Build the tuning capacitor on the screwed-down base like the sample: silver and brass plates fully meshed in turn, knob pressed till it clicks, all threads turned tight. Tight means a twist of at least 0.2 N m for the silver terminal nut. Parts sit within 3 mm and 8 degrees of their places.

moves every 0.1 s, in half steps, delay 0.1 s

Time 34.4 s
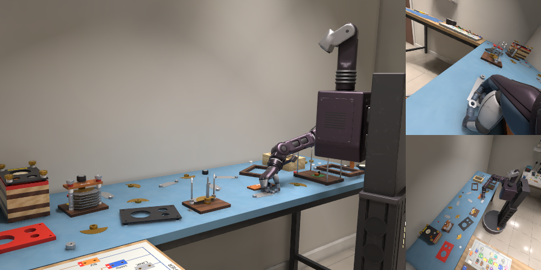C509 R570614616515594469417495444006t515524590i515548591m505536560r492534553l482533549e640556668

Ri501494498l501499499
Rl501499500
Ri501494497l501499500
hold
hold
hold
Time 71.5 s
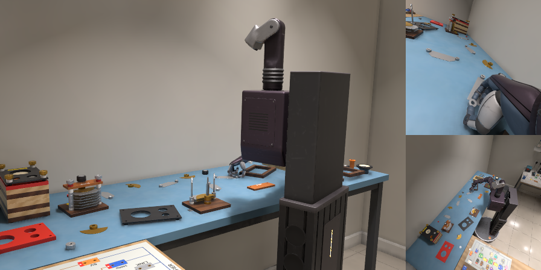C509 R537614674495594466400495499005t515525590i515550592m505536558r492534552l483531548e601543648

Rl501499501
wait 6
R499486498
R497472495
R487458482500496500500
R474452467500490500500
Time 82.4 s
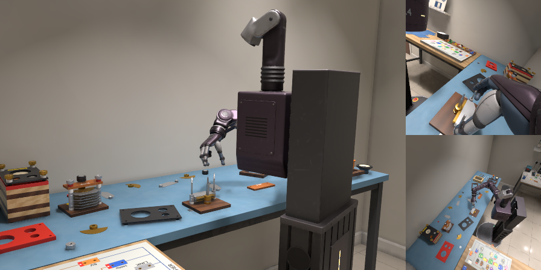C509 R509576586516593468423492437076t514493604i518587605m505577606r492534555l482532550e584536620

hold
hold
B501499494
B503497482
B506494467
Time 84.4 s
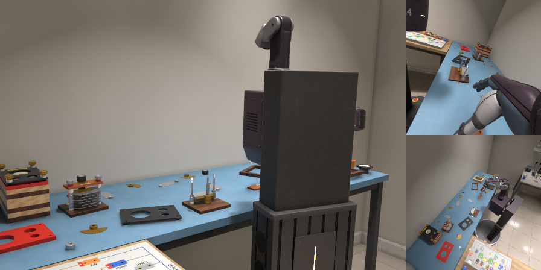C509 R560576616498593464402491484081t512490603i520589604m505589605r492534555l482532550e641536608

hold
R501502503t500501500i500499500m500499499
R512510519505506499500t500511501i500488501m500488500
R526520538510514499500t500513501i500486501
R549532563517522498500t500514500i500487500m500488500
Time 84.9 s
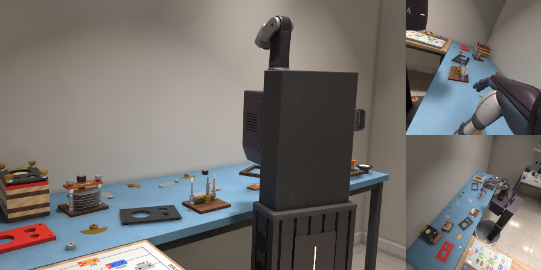C509 R561578619497594467401492487074t513495604i519582606m505583605r492534555l482532550e643536606

R568540579521528496500t500512500i500489500m500488500
R582544582522530494500t500512500i500489500m500488500
R589544577523528492500t500508500i500495500m500490500
R596544570523528492500t500506500i500495500m500495500
R600542563521528491500t500505500
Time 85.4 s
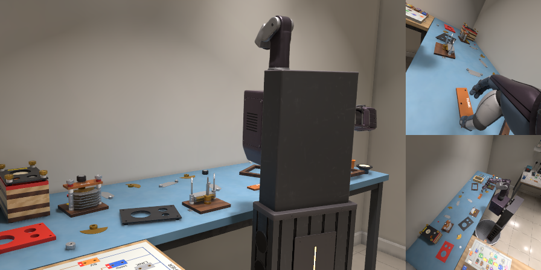C509 R581589640495599485401496510041t513513604i519566605m505566605r492534555l482532550e651534597

R598538550519524490500t501518497i500491499m500493498r500500499l500501499
R586536539517520491500t500505499i500497499m500496499r499500500l500501500
R559532525511516493500t500496500i500501500m500500501r500500501
R534526513506510497500m500503501r500500501l500500501
R511516504
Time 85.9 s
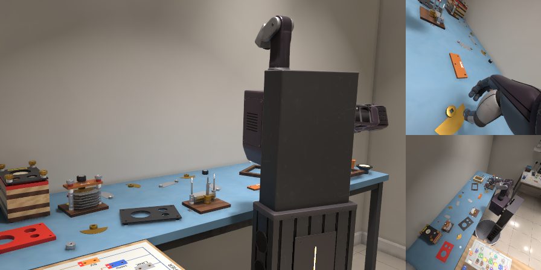C509 R603599651500600499404500528031t513519604i519562605m505563605r492534555l482533550e655533592

R503506499501500498500
hold
hold
hold
hold
hold
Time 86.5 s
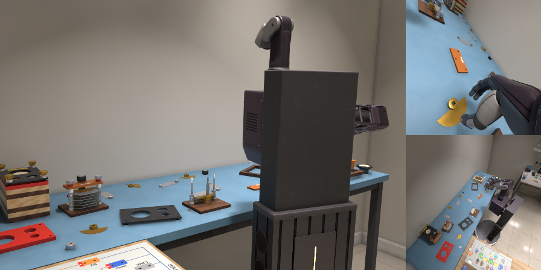C509 R604600651500600500404500529037t513514604i519564605m505564605r492534555l482533550e655533592

R496498500
hold
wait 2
R494516487
R491530476
R489538475
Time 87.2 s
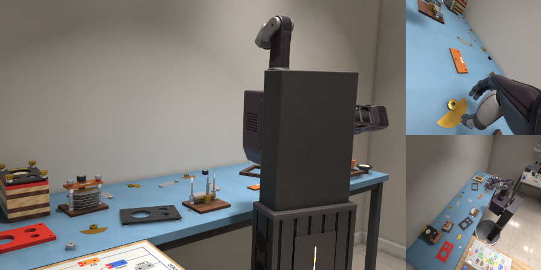C509 R603602650500600500404500529037t513514604i519564605m505564605r492534555l482533550e655534592

R491536479
R494532487
R497526494
R498516499
hold
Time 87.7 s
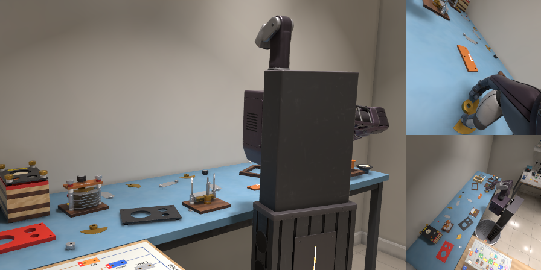C509 R602611646500600500404500529037t513514604i519564605m505564605r492534555l482533550e654536592

hold
Rt500505500i500495500m500495500
hold
Ri500495500m500495500
Rt500504500i500495500m500495500
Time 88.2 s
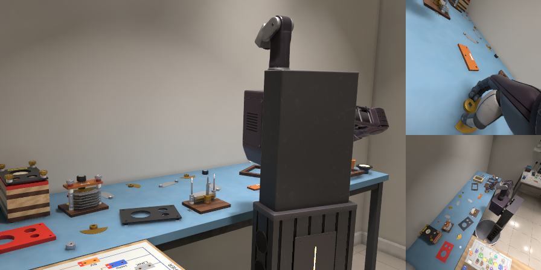C509 R602611646500600500404500529031t513516604i519560605m505560605r492534555l482533550e654536592

Rt500504500i500495500m500495500
Ri500495500m500495500
Rt500504500i500495500m500495500
Rt500504500i501500500m500499500
Rt500505500
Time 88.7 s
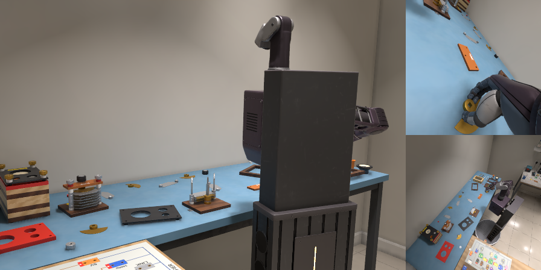C509 R602611646500600500404500529021t513520604i520554606m505554606r492534555l482533550e654536592

Rt500502500i500497499m500498499
Rt500507498i499494498m500495498r500500499l500500499
Rt501511497i499492498m500493497r500500497l501500498
hold
Ri499493498m499494498l501500498
Rr500500498l500500498
Rr500500498l500500498
Rr500500498l500500498
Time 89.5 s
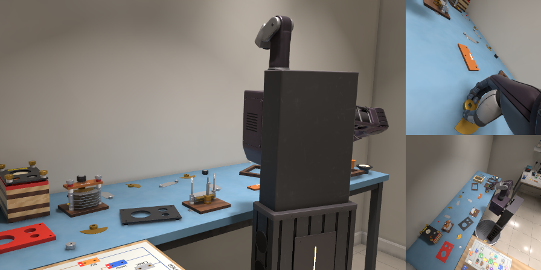C509 R602611646500600500404500529018t513522604i520552605m505553605r492534552l482533547e654536592

Ri499494499r500500498l501499500
hold
hold
Rl501499501
Rm500495498
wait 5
R498488499
R496474500500498500500
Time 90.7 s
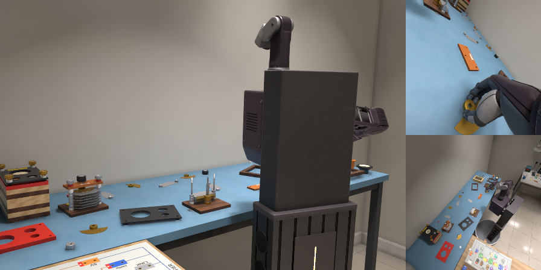C509 R602610646500600500404500529017t513522604i521552606m505553605r492533550l483532547e655536592

R481462501500496500500
R461462500500490500500
R427464499500482500500e481502528
R398468496500474500500
R379468490500470500500
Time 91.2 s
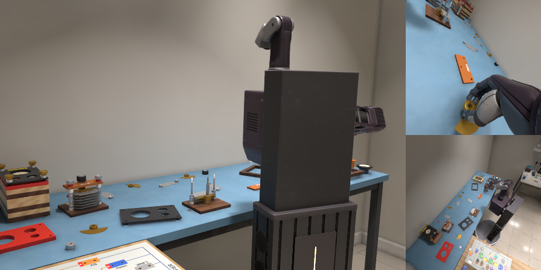C509 R588601646500600500401500516017t513522604i521552606m505553605r492533550l483531547e651536597

R375470480500468500500
R375468472500468500500
R377468461500466500500
R382468452499466502500e435508552
R385468447499468502500
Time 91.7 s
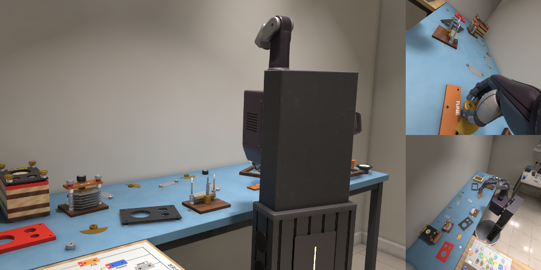C509 R556593638500600500401500487017t513522604i521552606m505553605r492533550l483531547e635540612

R390468438500468500500
R392468431502466501500
R400468421502466501500
R405468417500468500500e414492536
R410468408499466502500
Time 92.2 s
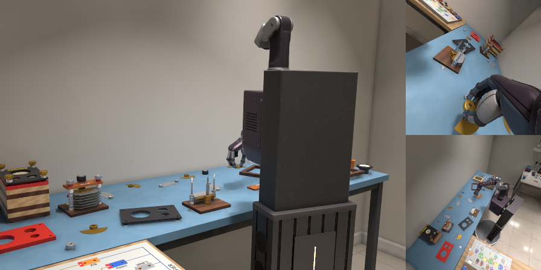C509 R529585620500600500409501458017t513522604i521551606m505553605r492533550l483531547e614541623

R417468403499466502500
R426468397500466500500
R432470391500466500500
R442478385500466500500
R449488385499466502500
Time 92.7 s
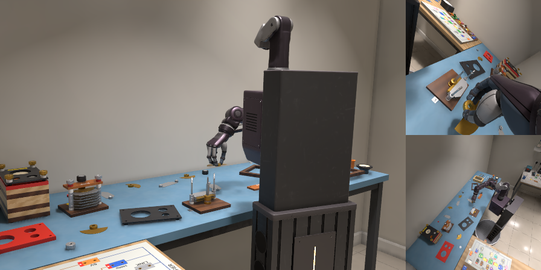C509 R510578593500600500427501432017t513522604i520551605m505553605r492533550l483531547e588539627

R461496396499470502500e418498494
R474504418500478500500
R487512446500486500500
R494518471499492502500
R497514489
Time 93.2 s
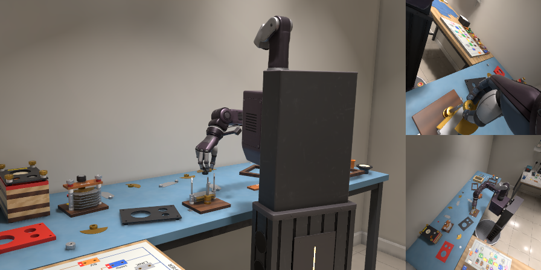C509 R504580575500600500441500420017t513522604i521551605m505553605r492533550l483531547e574541625

hold
R499500497
hold
hold
hold
R501500498
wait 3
R500504493505502503500
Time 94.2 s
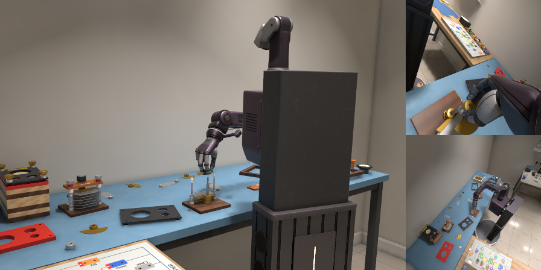C509 R504580574499600500441500419017t513522604i521551605m505553605r492533550l483531547e574541625

R499506490509502505500
R498510492507502504500
R499514495
R499520497
R501524498
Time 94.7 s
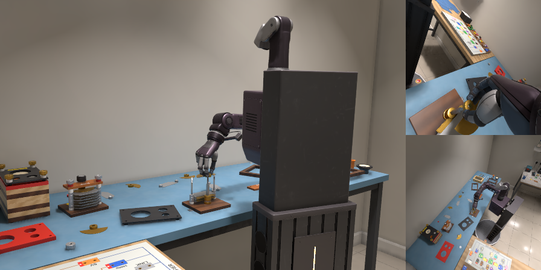C509 R503584573497600504440502420017t513522604i521551605m505553605r492533550l483531547e574543625

R500526500
R498528499
R499528497
R499526497
R499516497
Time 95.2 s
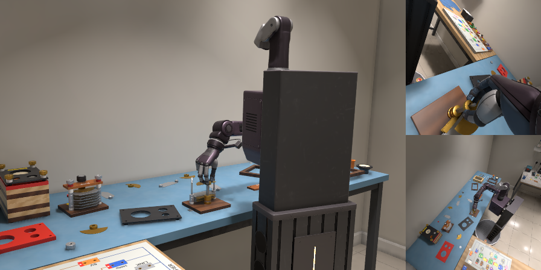C509 R504591573497600504440502420017t513522604i520551605m505553605r492533550l483531547e574547624

hold
hold
hold
R500520500
R500538500
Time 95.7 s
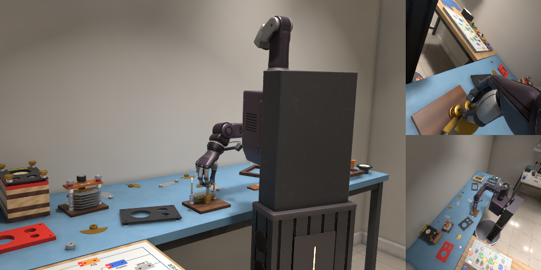C509 R504593573497600504440502420017t513522604i520551605m505553605r492533550l483531547e575549624

R499540497
R499532497
R500518500
R500506500
hold
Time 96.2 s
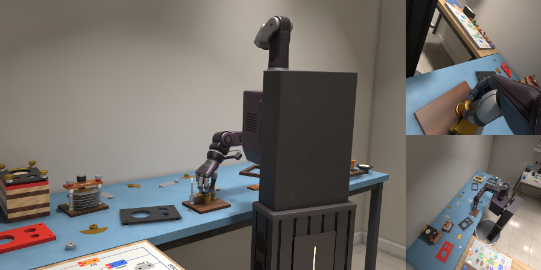C509 R504600573497600504440501420017t513522604i521551605m505553605r492533550l483531547e575553622

hold
R499502497t500505499i499497499m500497499l500500501
Rt500499500i500499500m500499500l500500501
Rt500498500i500502500m500502500l501500500
Rt500496500i500505500m500505500l500500499
R500500500t500492500i500513500m500511500r500500501l500500501
R500494500t500491500r500500502l499501502
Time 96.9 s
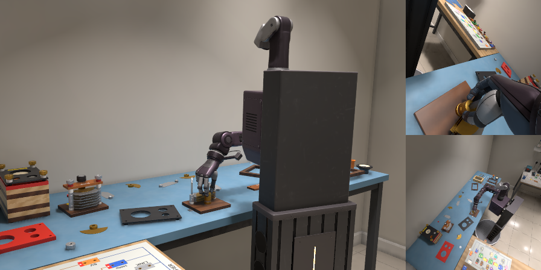C509 R504600573497600504440502420026t513518604i520556606m505558605r492533550l483531547e575553622

R498472499t500491500i500508500
R499448497t500499500i499502500r500500502l500501502
R499420497t500503500
R498404499r500500502
R498414499e493444512
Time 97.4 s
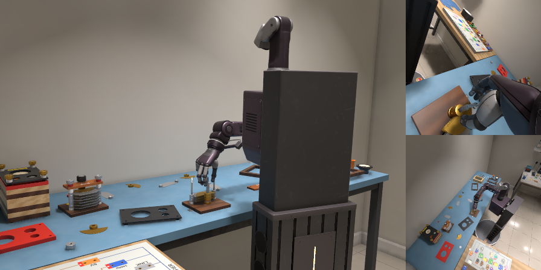C509 R504585573497600505440502420037t513514604i520564606m505564605r492533553l482532550e574544625

R499436497r500500502e493454508
R499466497
R499490497
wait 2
Ri500501500m500499500
Rt500494501i499507501m500492497
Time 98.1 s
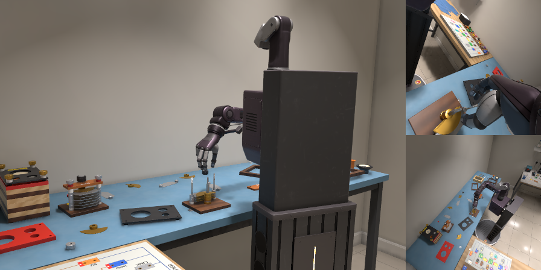C509 R504576573497600504440502420037t513515604i520564606m505564605r492533555l482533550e573538626

Rt500485501i497517500m499479483
Rt500478500i495522499m500474466
Rt500480498i494518497m501481466
Rm501494478
Rm500498491
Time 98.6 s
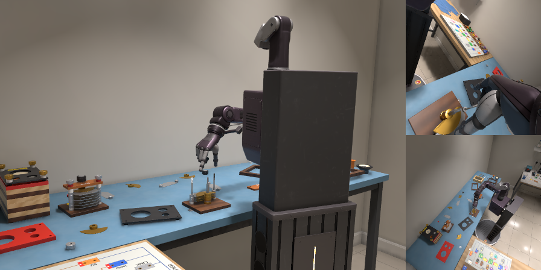C509 R504576573497600504440502420057t512491604i513586605m505537569r492533555l482533550e573538626

Rm500499495
Rm500500496
R497500501500504500500t500506501i499496500
R498502511497514498500t501512498i500489493
R499508525495530497500t500515492i500489491m500500499
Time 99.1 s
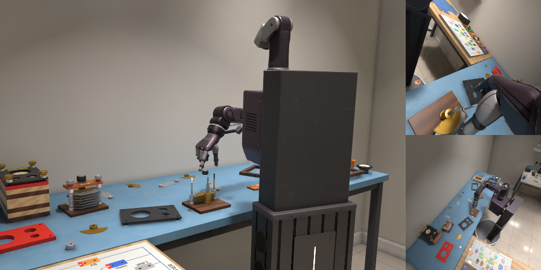C509 R503577574497600504436501423051t513495604i512580606m505537563r492533555l482533550e574538626

R501512542491548495500t500513488i501492488
R502516552490560494500t500510489i501493490
R505518559490566494500t501511493i501490494
R509518561489570496500t501511497i501490497
R510522562488570497500t500505500i500498499
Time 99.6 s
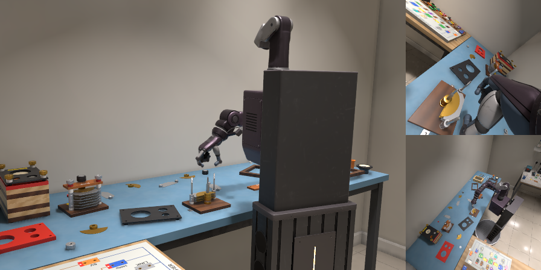C509 R505581588502600494406500466023t514515591i514563592m505537562r492533555l482533550e586541627

R513526561487570499500t501514496i502486495m500500498r499501499l500501498
R516530560487568502500t500501500i500498500m501500500r499500501l500501500
R517532558489568503500m500500501l500500501
R521534559489570503500t500497500i500500501m500500501r500500501l500500501
R523534560490570506500t500498500i500502501
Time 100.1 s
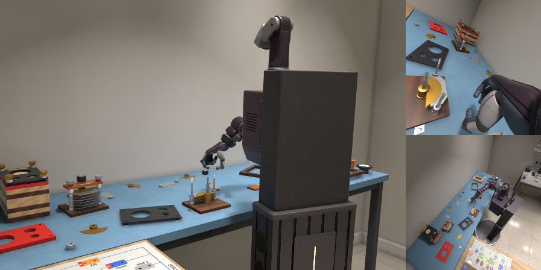C509 R509588604493598483404498528016t514519591i514559591m505537562r491533556l482533550e600550624

R526536559491570508500
R530534557491570508500e540538475
R531534555492570509500e536538474
R532534553494568510500e530540471
R529532545497560510500e523538472
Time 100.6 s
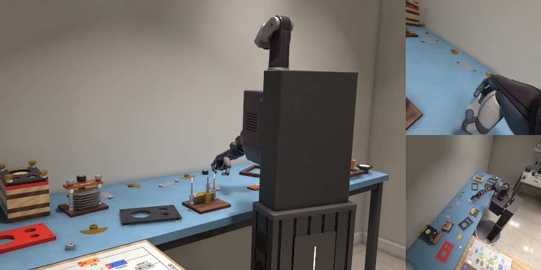C509 R517598619474595485440496580017t514519590i514560592m505537562r492534555l482533550e610561617

R526528536498548508500e516530477
R517526522499532506500
R507524511501518503500
R502514504500508500500
hold
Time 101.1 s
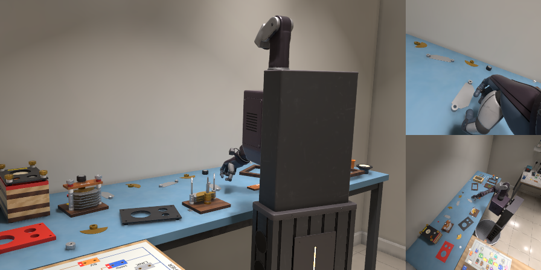C509 R521604626467594492463495593017t514519590i514560592m505537562r492534555l482533550e612567613

R499500497
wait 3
R497500498
R496498500
hold
hold
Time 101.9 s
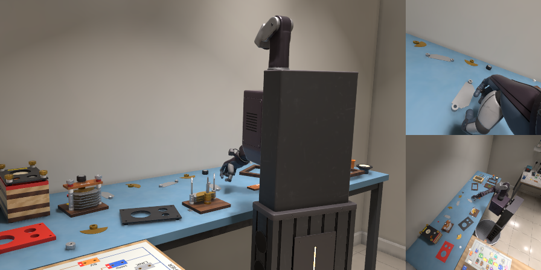C509 R520604626467594492463495593017t514519590i514560592m505537562r492534555l482533550e612567613

R498502496
R484514491
R473528487
R467536485
R471536486
R481532489
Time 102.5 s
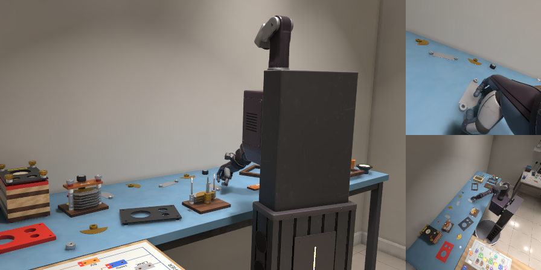C509 R515610623467594491463495593017t514519590i514560592m505537562r492534555l482533550e606572611

R491526495
R499516497
hold
R498500499
R498500499
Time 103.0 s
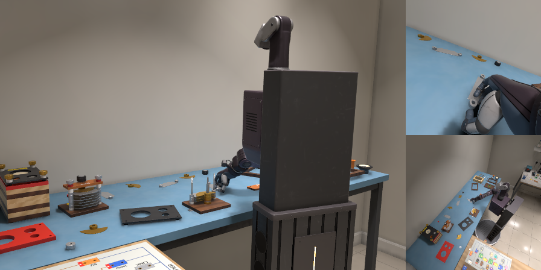C509 R514614623467594492463495593017t514519590i514560592m505537562r492534555l482533550e605574610

Rt500505500i500495500
hold
R498502499i500495500
Ri501495500
Ri501495500
Rt501501500i501495500
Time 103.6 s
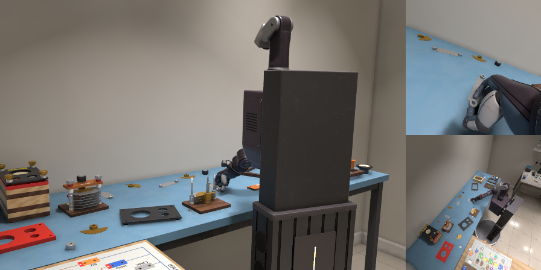C509 R514614623467594492463495593008t514524590i515553592m505536562r492534555l482533550e605574610

Rt500503500i500495500
Rt500501500i500495500
Ri500499499
Rt501503498i501497498m500500499r500500498l500500499
Rt501507497i501495497m500500497l500500498
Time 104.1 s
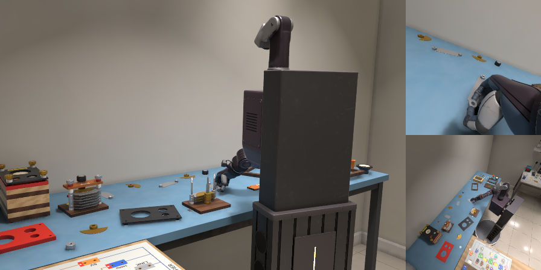C509 R514614623467594492463495593006t514525590i515550591m505536562r492534555l482533550e605574610

Rr500500497l501500498
Rm500500497l501500498
Rt500504498i501495498m500500498r500500498l502499499
hold
hold
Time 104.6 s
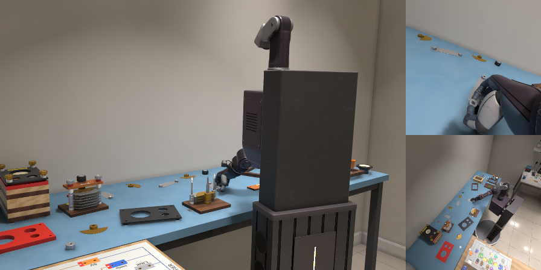C509 R514614623467594492463495593005t515525590i515550591m505537558r492534552l483533547e605574609

hold
Rt500504499l501499501
hold
hold
hold
hold
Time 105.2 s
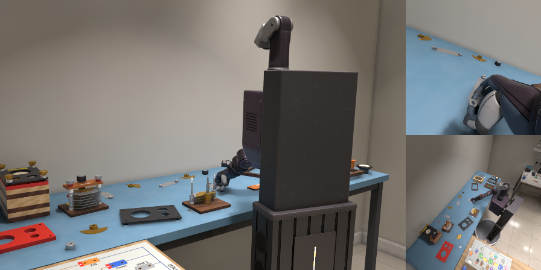C509 R514614623467594492463495593005t515525590i516550591m505537558r492533552l483532548e605574610

hold
R499488497
R499474497e500486512
R495462493502490501500
R493456484500478500500
R490456473500462500500
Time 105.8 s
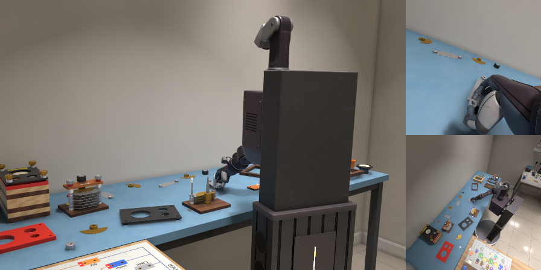C509 R513609621467594491459495591005t515525590i516550592m505537558r492533552l483532548e606570612

R487456462500446500500
R487456455500434500500
R485452450500428500500e503436534
R485452450498426499500e497428537
R488450449498426499500e484426535
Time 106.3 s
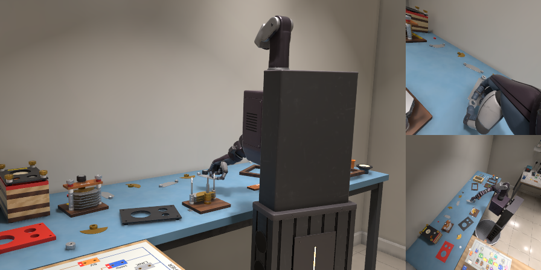C509 R510597610477594475418495557005t515525590i516550592m505537558r492533552l483532548e606556620

R490452450499428502500
R490452450499426502500
R490452450498426499500
R491452448498426499500
R493464448500426500500
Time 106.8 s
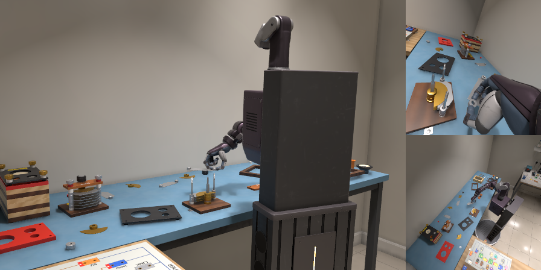C509 R509585597498594466400495494005t515525590i516550592m505537558r492533552l483532548e597542626

R497476450500430500500
R497490457499440502500
R500502465499452502500
R500514477500470500500
R499520486501484498500
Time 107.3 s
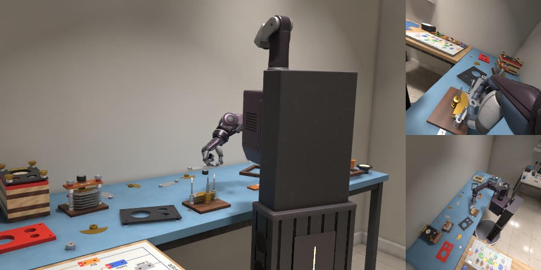C509 R509581587514594469417494444005t515525590i516550592m505537558r492534552l483532548e585544626

R499514495
R499504497500498500500
hold
hold
R498502499502496504500
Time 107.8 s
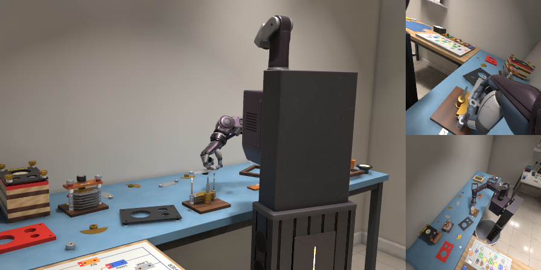C509 R509584586516594470420495440005t515525590i516550592m505537558r492534552l483532548e584545626

R497506498505492507500
R497512498506494506500
R499516497503496502500
R499520497502498501500
R499522497
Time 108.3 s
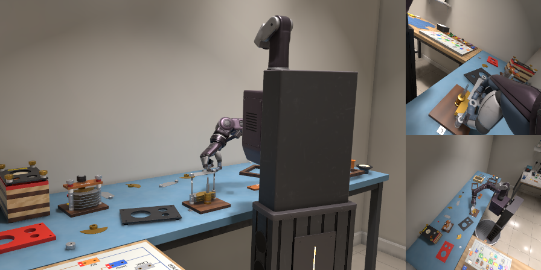C509 R509587586514595473423494437005t515525590i516550592m505537558r492534552l483532548e584547625

R498514499
hold
R499500497
hold
R499502497
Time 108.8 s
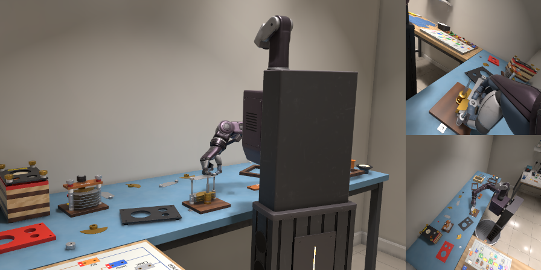C509 R509589586514595474423494437005t515525590i516550592m505537558r492534552l483532548e584549625

R498518499
R498532499
R499530497495500497500
R499520497489500491500
R498508499483498485500
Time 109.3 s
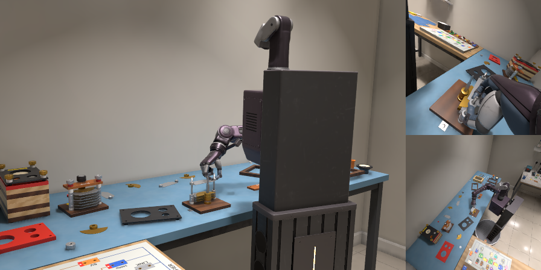C509 R509595586516594471423493437005t515525590i516550592m505537558r492534552l483532548e583552623

R496502500479498481500
R497498498476498481500e474502497
R498498499480498483500
R498498499489498491500
R499500497496500495500
